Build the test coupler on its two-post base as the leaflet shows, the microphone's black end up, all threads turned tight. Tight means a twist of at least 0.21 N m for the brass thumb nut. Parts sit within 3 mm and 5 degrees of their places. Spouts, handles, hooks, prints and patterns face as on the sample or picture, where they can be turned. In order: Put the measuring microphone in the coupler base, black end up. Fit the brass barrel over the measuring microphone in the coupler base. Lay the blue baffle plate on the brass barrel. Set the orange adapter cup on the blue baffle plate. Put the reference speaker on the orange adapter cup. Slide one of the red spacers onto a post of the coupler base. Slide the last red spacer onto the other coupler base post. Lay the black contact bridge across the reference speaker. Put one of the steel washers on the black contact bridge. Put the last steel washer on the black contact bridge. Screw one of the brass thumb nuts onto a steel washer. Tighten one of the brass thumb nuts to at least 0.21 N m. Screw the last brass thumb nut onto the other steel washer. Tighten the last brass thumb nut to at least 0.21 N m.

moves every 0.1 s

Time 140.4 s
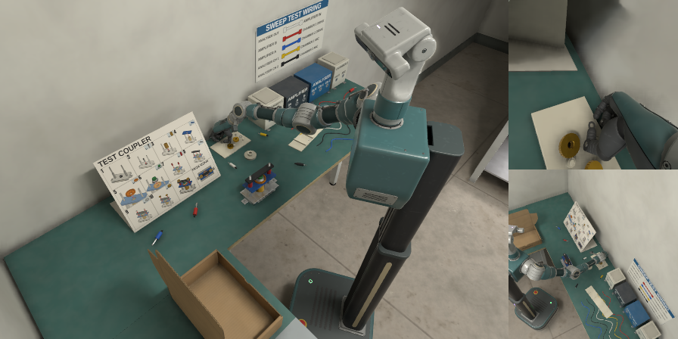C546 R465772565500600501402500517008t517531606i518564608m506543574r490540566l479539560e554701517

Ri501495500
Rt500502500i500495500
Rt500503500i500495500
Rt500503500i500495500
Rt500503500i500495500
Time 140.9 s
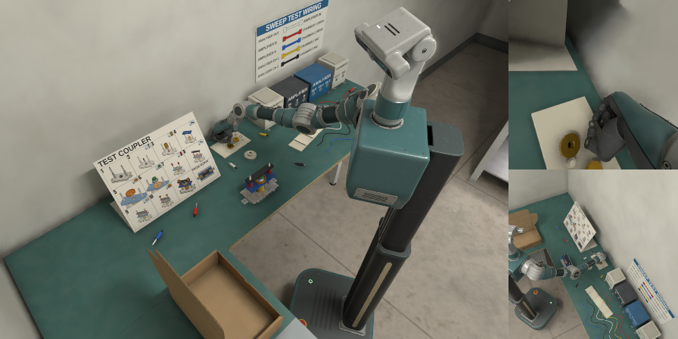C546 R465772565500600501402500517003t517533607i518559608m506543574r490540566l479539560e554701517

Rt500500499i500498499
Rt501503497i501496497m500500498r500500497l500500498
Rm500500497l501500497
Rt501504498m500500497r500500497
Rt500504498i501495498m500500497r500500497l501501497
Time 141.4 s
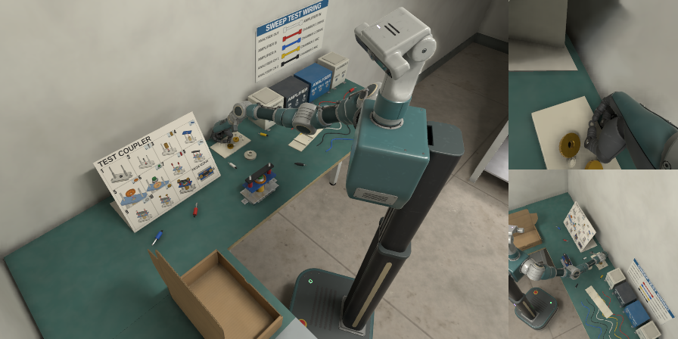C546 R465772565500600501402500517003t518533606i518559608m506544571r490540563l479539557e554701517

Rm500500497r500500497
Rm500500497r500500497l500500498
Rm500500497r500500497l500500498
R502498498
R502494498m500500497r500501498l500501498
